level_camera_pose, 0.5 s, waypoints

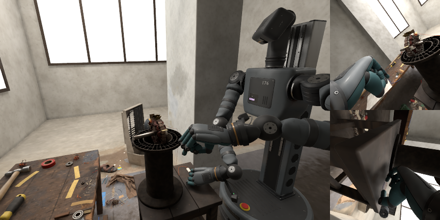R 127 562 672, -28 56 78, -94 0 -33, 16, tips 17 25 106, 17 68 108, 6 43 74, -10 40 66, -22 39 59. L 53 253 416, -56 82 14, 79 57 -20, 0, tips 21 -44 80, 18 -47 124, 6 -44 75, -10 -40 66, -22 -39 60. Camera 935, -1 28 96, 100 3 0
R532640418472556578406500467016t500500500i500500500m500500500r500500500l500500500 L513563354444582514579557480000t500500500i500500500m500500500r500500500l500500500

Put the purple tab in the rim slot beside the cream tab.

R532640418472556578406500467007t501505500i501491500l500500499 Lt501500500m500500501
